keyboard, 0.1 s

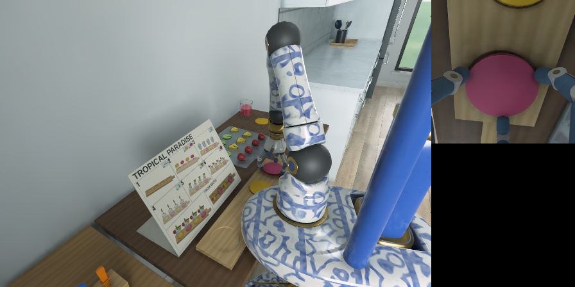R 230 652 864, 0 100 0, -57 0 82, 83, tips 0 -53 147, 43 25 147, -39 23 147. Base. Camera 691, -2 52 85, 100 4 0

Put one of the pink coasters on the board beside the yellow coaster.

> f2 x15
